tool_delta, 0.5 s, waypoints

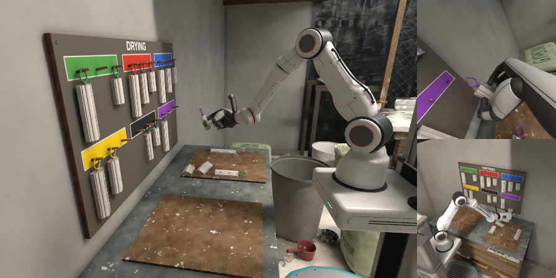R -31 363 1351, -92 37 15, 16 -1 99, 25, tips 23 35 155, 24 98 156, 9 64 89, -14 61 80, -31 60 72. Base. Camera 1382, 0 32 95, 100 1 0

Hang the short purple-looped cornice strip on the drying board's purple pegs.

R566521602496543503485t501509497i501492497m500499500r500500500l501500500 B500500500
